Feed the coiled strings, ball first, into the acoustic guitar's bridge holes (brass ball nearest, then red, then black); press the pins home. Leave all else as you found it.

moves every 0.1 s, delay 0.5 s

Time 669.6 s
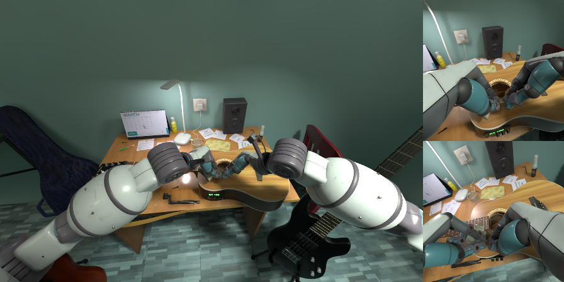C540 R510622341428569490525539589000t521551654i526565655m509556578e641604268 L500623344547588500500500400000t522452654i525434656m509444578e378619268 E494540

R499500506
R499500507
R500501507
R500502506
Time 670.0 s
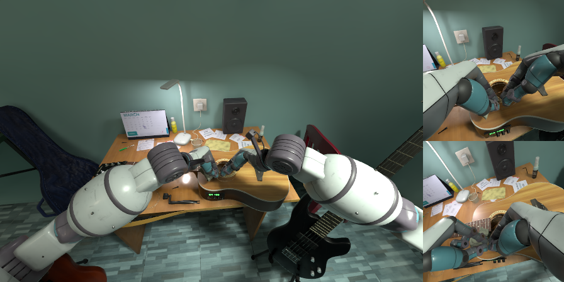C540 R509619343428569490525539589000t520551654i526564655m509556578e639605270 L500623344547588500500500400000t522452654i525434656m509444578e378619268 E494540

R501504505
R501504505
hold
hold
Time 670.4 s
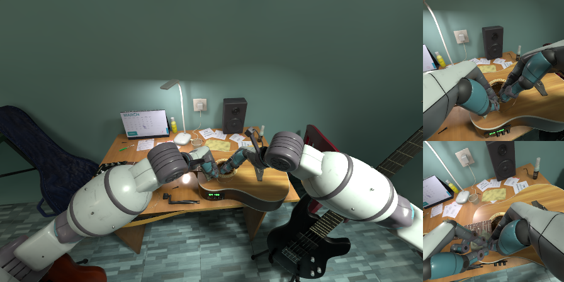C540 R509619346428569490525539589000t520551654i526564655m509556578e638605271 L500623344547588500500500400000t522452654i525434656m509444578e378619268 E494540

R500500500
hold
hold
hold
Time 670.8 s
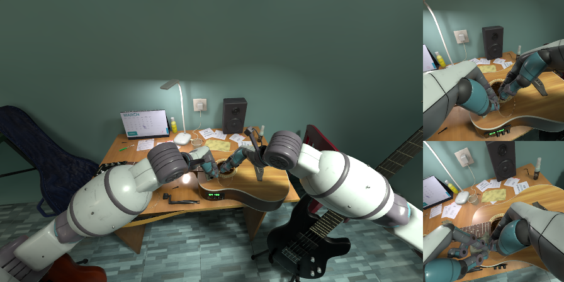C540 R509621348428569490525539589000t520551654i526564655m509556578e637605272 L500623344547588500500500400000t522452654i525434656m509444578e378619268 E494540

hold
hold
hold
hold
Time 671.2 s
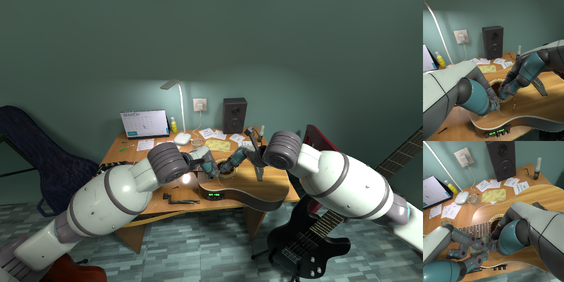C540 R509621348428569490525539589000t520551654i526564655m509556578e637606272 L500623344547588500500500400000t522452654i525434656m509444578e378619268 E494540

hold
hold
hold
hold
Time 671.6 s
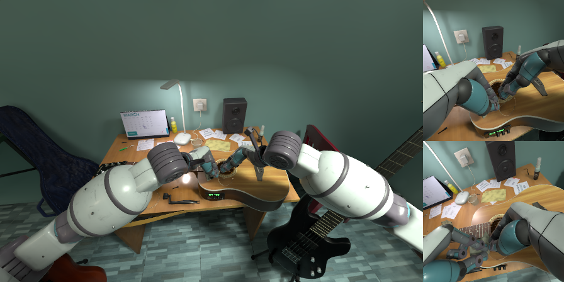C540 R509621348428569490525539589000t520551654i526564655m509556578e637606271 L500623344547588500500500400000t522452654i525434656m509444578e378619268 E494540

hold
hold
hold
hold
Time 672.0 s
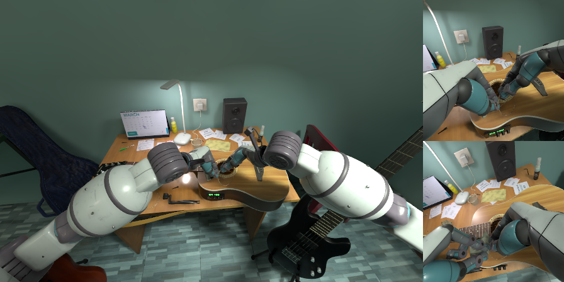C540 R509621348428569490525539589000t520551654i526564655m509556578e637606271 L500623344547588500500500400000t521452654i525434656m509444578e378619268 E494540

hold
hold
hold
hold
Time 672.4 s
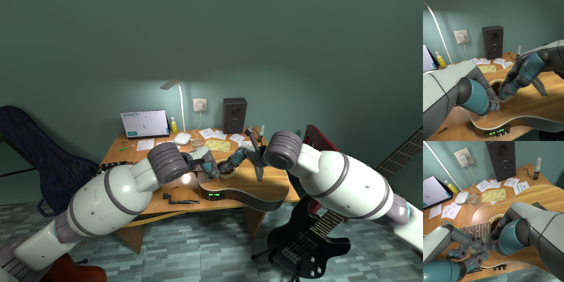C540 R509621348428569490525539589000t520551654i526564655m509556578e637606271 L500623344547588500500500400000t521452654i525434656m509444578e378619268 E494540

hold
hold
hold
hold
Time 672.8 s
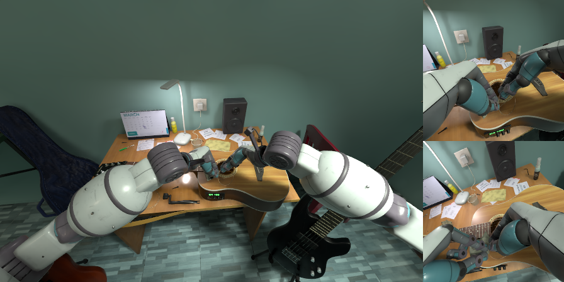C540 R509621348428569490525539589000t520551654i526564655m509556578e637606271 L500623344547588500500500400000t521452654i525434656m509444578e378619268 E494540

hold
hold
hold
R501500500
